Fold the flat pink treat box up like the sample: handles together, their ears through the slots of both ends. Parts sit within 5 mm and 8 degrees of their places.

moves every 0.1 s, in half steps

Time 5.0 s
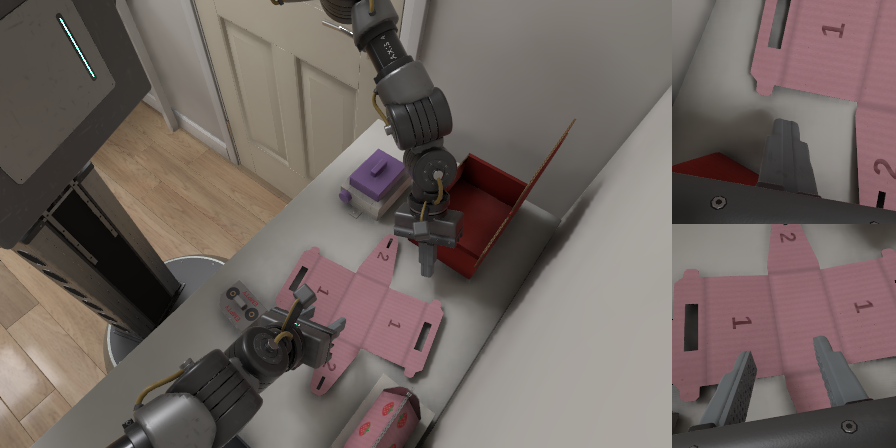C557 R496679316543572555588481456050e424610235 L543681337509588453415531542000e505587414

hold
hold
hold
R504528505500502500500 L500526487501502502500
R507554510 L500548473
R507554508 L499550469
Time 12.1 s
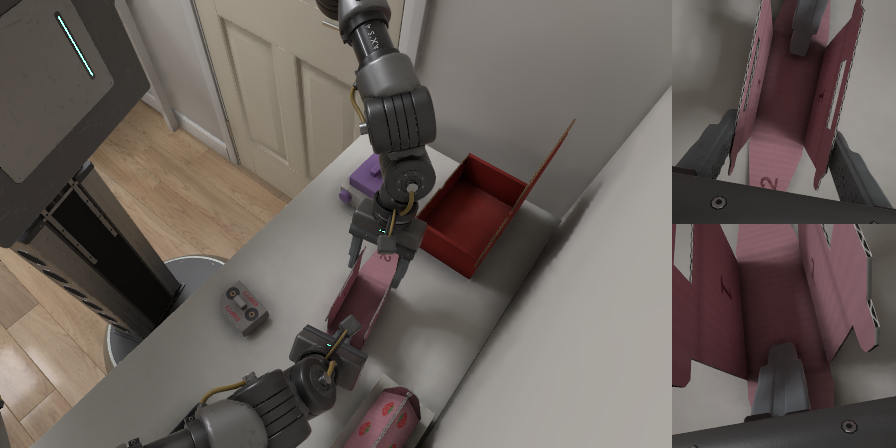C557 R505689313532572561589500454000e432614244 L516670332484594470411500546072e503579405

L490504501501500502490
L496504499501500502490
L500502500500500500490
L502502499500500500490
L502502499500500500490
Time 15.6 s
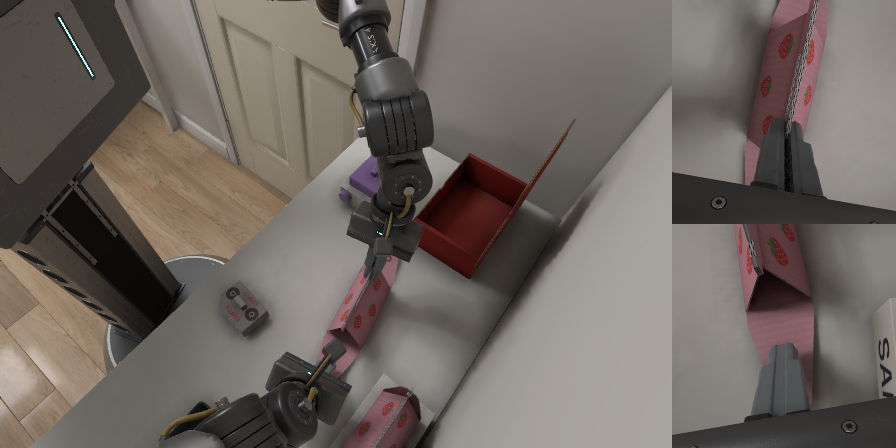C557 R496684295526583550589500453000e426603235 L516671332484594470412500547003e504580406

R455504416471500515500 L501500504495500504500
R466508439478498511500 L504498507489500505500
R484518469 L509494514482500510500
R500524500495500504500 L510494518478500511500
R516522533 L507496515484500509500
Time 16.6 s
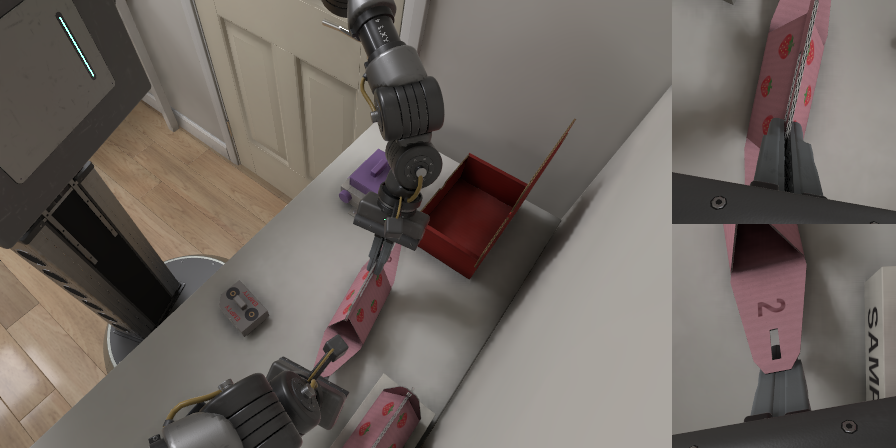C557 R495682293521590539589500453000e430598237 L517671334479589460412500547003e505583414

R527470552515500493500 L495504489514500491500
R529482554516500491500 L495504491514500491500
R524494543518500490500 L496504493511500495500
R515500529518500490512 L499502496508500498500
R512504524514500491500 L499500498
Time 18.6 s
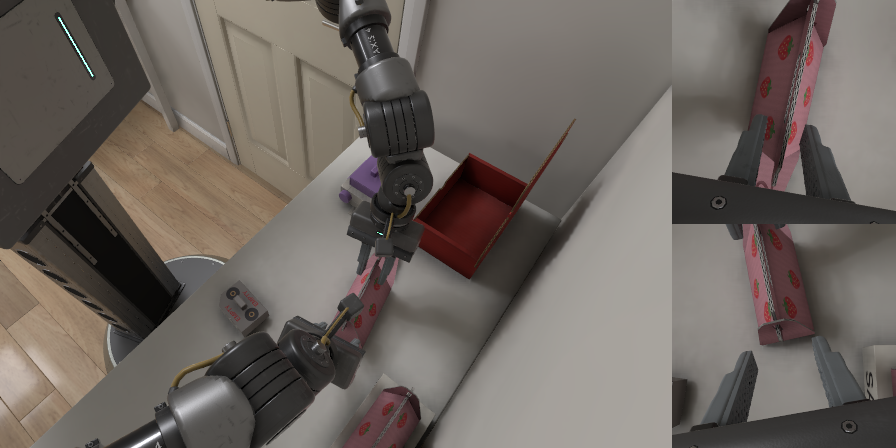C557 R501669305524586545588500452048e435595241 L516671332484594470412499547030e504580406

R521488540484500509500e553468555 L515488529
R525498547484500509480e563472568 L527484546500502500500
R526506549484500509500 L538484563498502501500
R521512540485500507460 L539490572496500501496
R514510525489500505460 L535492565495500504500
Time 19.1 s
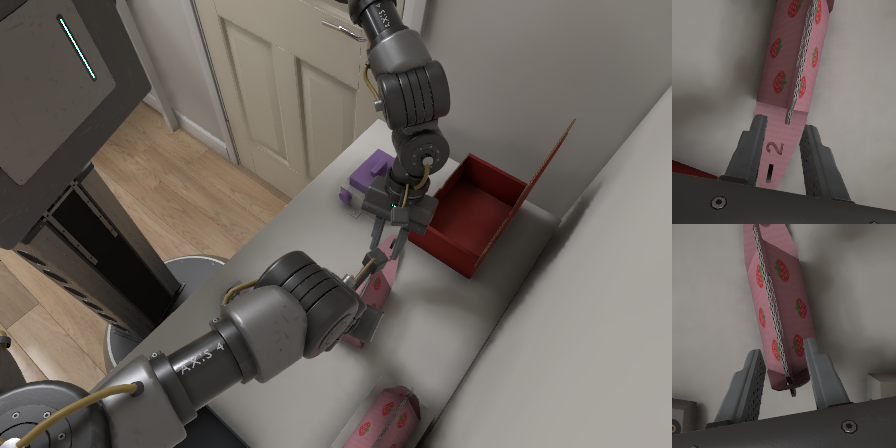C557 R507669316518593533588500452027e448589256 L523668344483594469412500547030e505577416

R506508513 L527498552495500504470
R501504504498500501500 L524510543494500502500
L523524539496500501500
L519532534497500503500
L514528525
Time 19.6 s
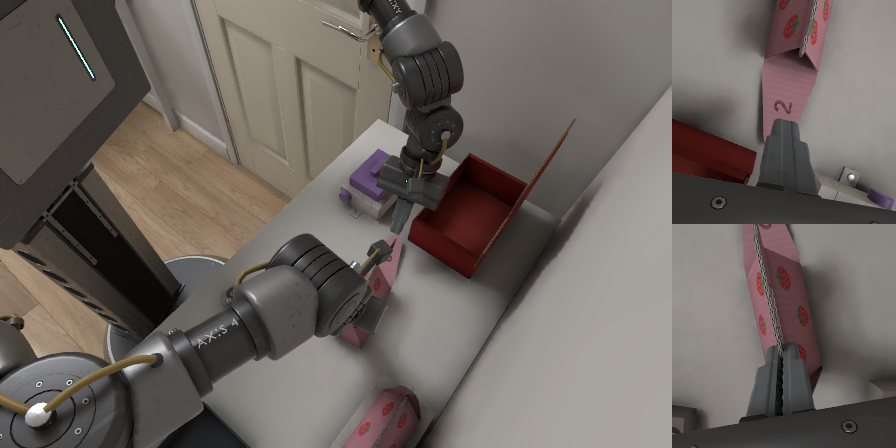C557 R508670317517594531588500452002e450589260 L529671356481592465412500547000e506580426

L509518514498500501500
hold
hold
hold
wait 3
L497498499
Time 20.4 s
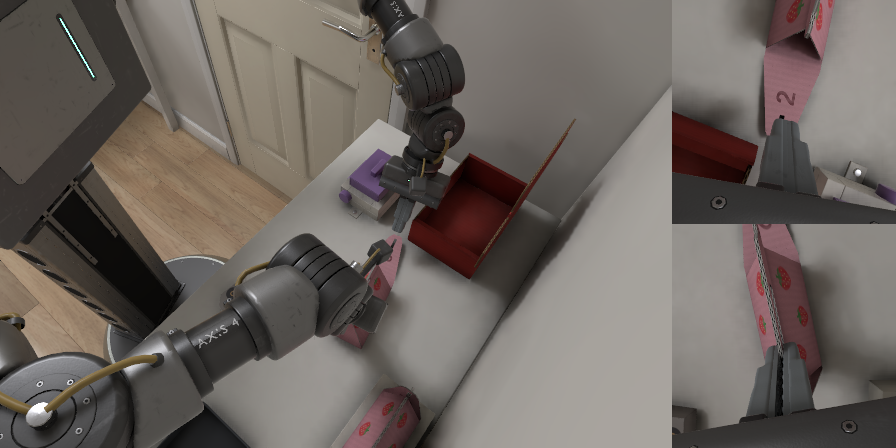C557 R508670317516594531588500452002e450589260 L530674358481591464412500547000e506582427

hold
hold
hold
R490500482500500500505
R481494464
R471480448 L499500498
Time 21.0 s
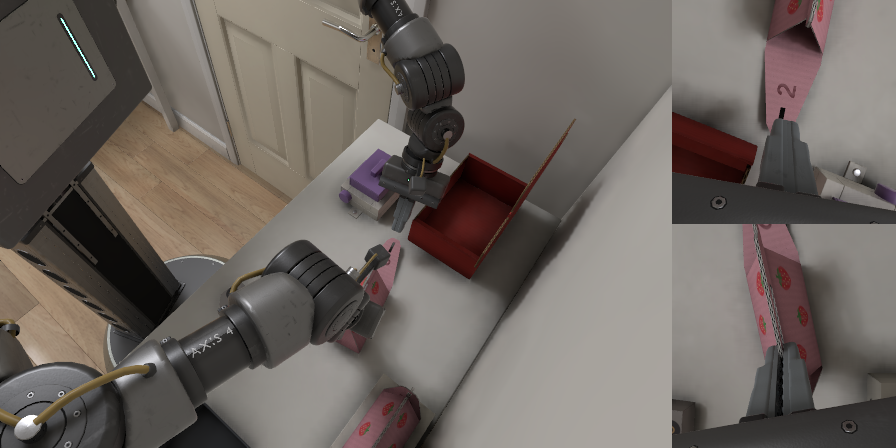C557 R506670314516594530588500452002e448588256 L530674358481591464412500547000e506582427

R471462448502500499500 L499500496500502500500
R481448464504500499500 L498506494
R490442486506498498500 L497514497
R497440497505498496500 L497518497
R499444498 L496518495
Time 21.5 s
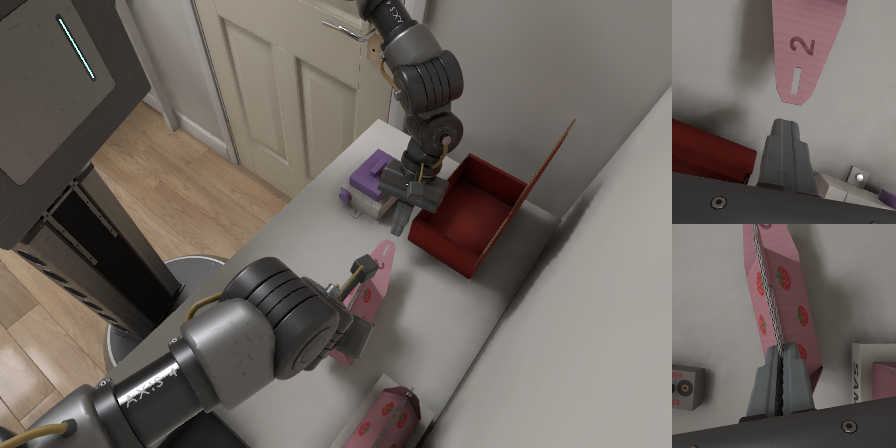C557 R502657307518592534588500453002e441582247 L529676357480591464412500548000e506583426

R499464498502500499500 L486512475
L477502459
R500508500 L476482457498500501500
R500520500 L482468468495500504500
R501538504498500501500 L481474464491500505500
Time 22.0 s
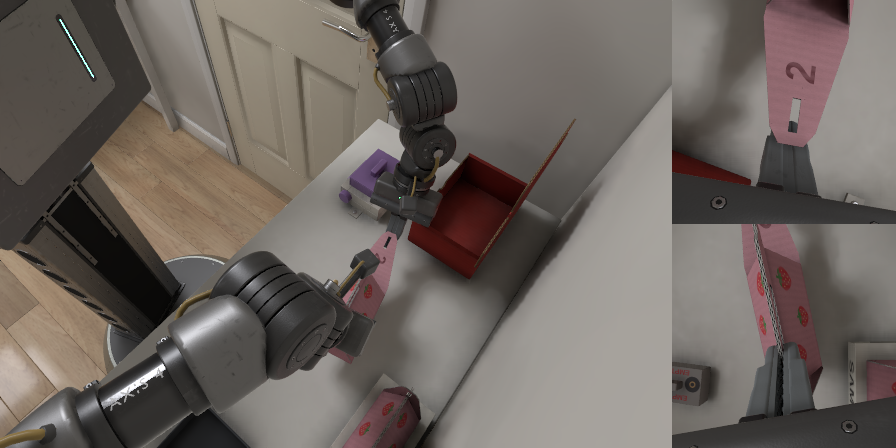C557 R502655306518592534588500453002e441580247 L525674349479591463412500548000e506583422

R502552506496500501500 L474494458489500505500
R502564506495500504500 L468514445486500509500
R503564503495500504500 L469524441484500509500
R503550501 L474526451482500510500
R501530502 L481520466482500510512
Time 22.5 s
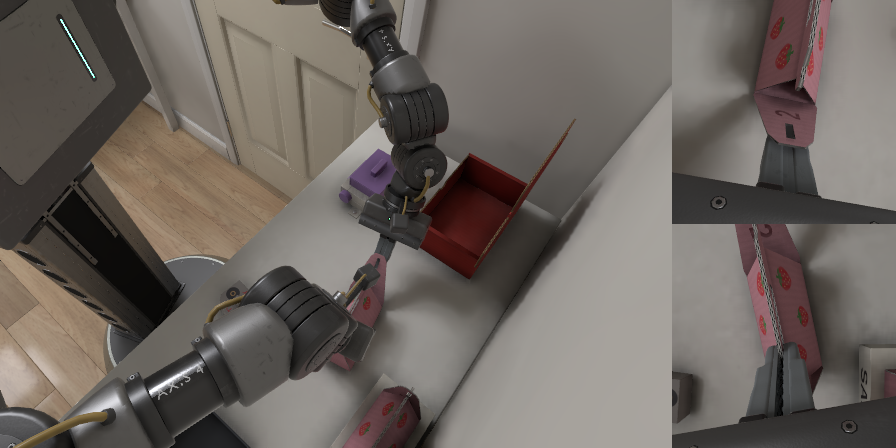C557 R503669307516594531588501453002e444588250 L518677336473584453412500548000e506591419

R499512503498500501500 L485514478486498509500
L485508478489500505522
L487502479494500502500
L490500482
L495500489
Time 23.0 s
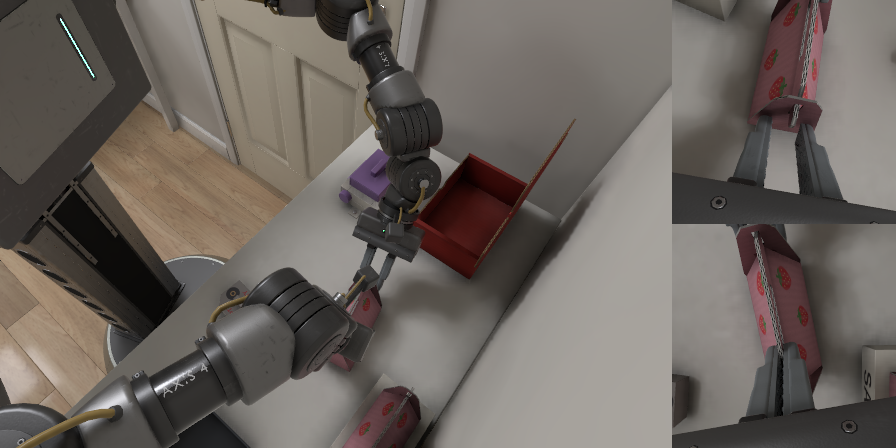C557 R502670307516594531588500453002e444589251 L515679331470579446412500548022e505596418

R500502500
hold
hold
R501502502500500500540 L501500504500500500500
R501502502500500500540 L506498513502500499518
R501502502500500500540 L514492525505500496500
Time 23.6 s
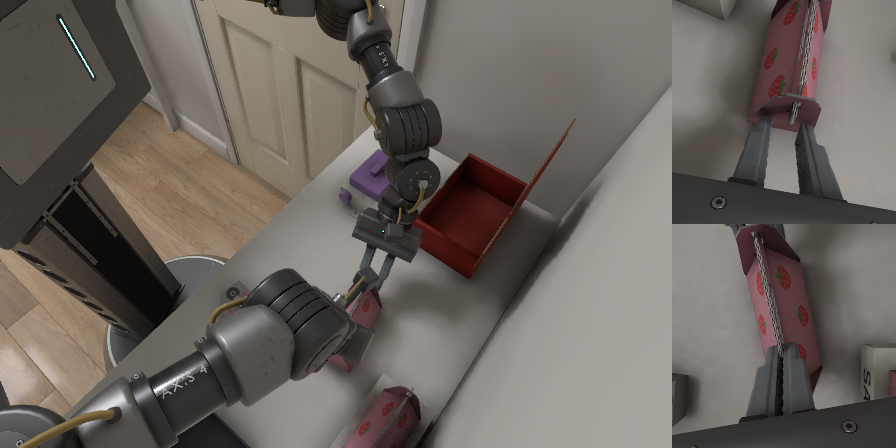C557 R502670307516594530588500453007e444589251 L515679331471579446412500548022e505595418

R501500502500500500540 L518482532509500495540
R501498502499500498540 L516468531514500491540
R500496500499500498540 L512454524520500490540
R499494498500500500540 L503436518522500489540
R497486497500500500540 L498426513524500488537
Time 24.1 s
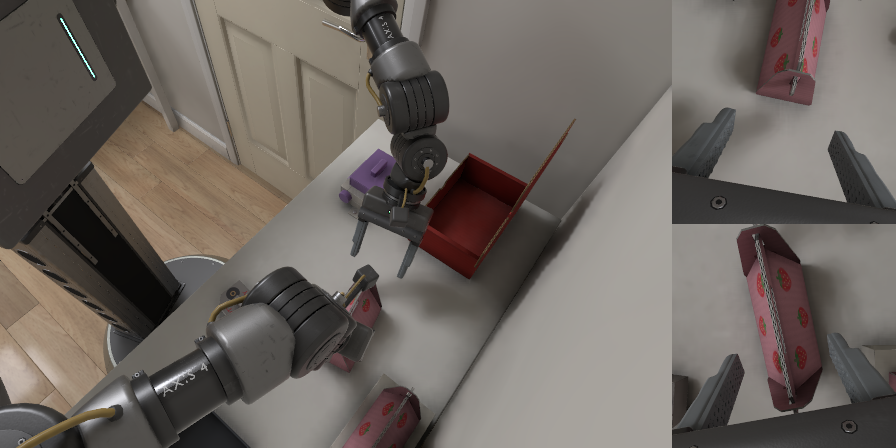C557 R503670307516594530588500453079e444589251 L519669338477587457412500547088e506584419

R491468492498500501530 L491424513522500489500
R483448484496500501500 L489430512518500490500
R470426476495500504500 L486438510514500491500
R461414470493500504500 L486446509511502495500
R459420469493500504500 L487456506508502498500
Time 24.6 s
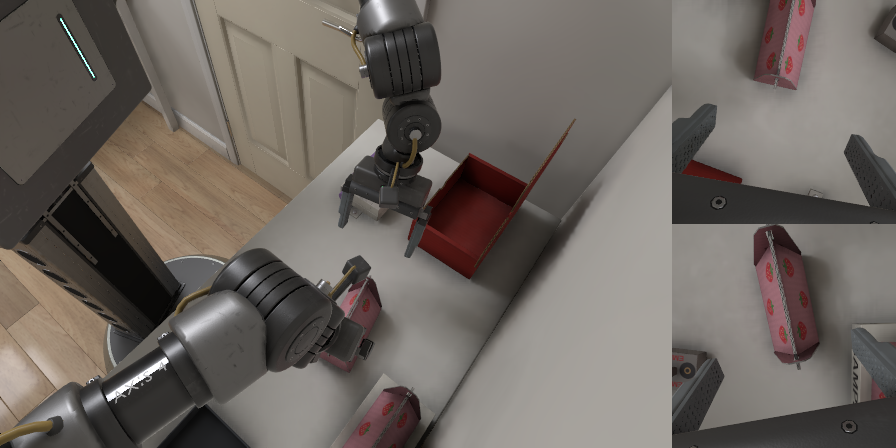C557 R497656303515595527588500453109e440579246 L516652341484594471412500547110e504567417

R462438472495500504500 L489468505506500498500
R476464484497500503500
R492486494 L498496501
hold
hold
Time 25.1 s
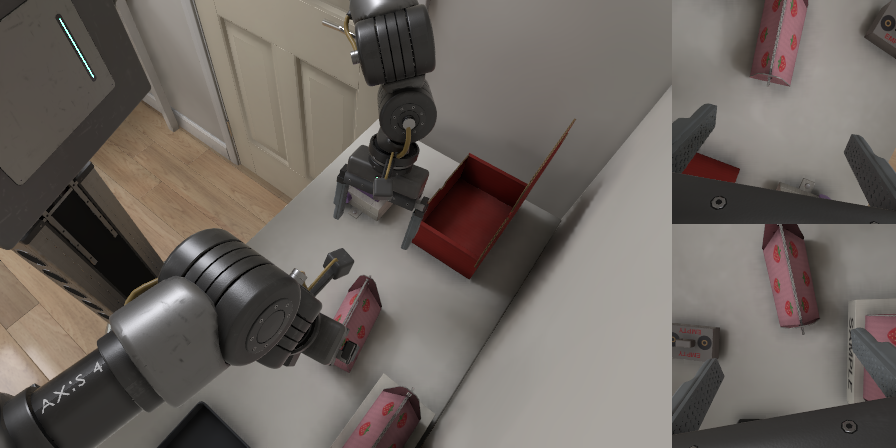C557 R492647299513596524588500452109e437573243 L515648341485595473412500547110e504564416

hold
hold
hold
hold
hold
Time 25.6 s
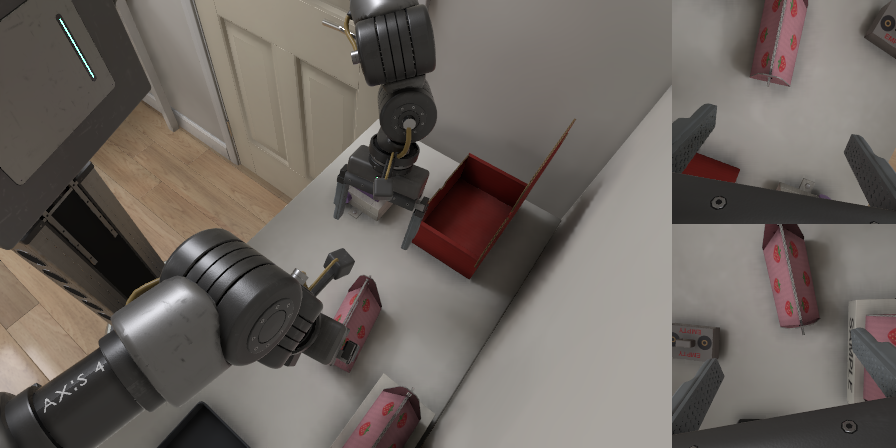C557 R492647299513596524588500453109e437573243 L514648341485595473412500547110e504564416

hold
hold
hold
hold
hold
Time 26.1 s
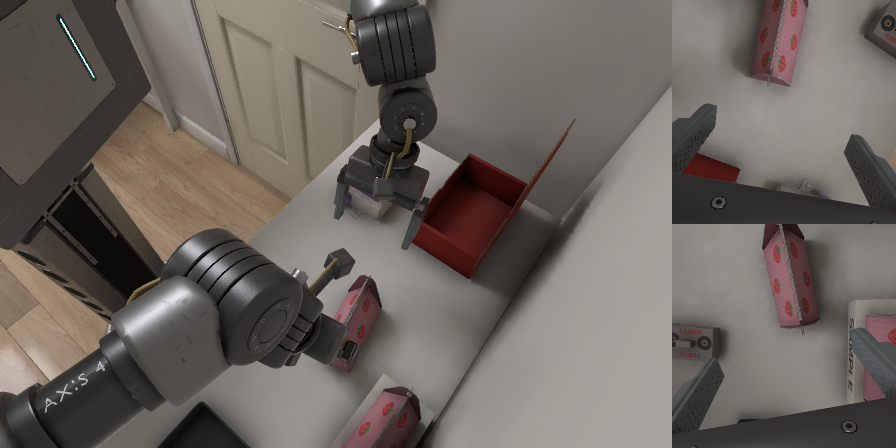C557 R492647299513596524588500453109e437573243 L515648341485595473412499547110e504564416

done
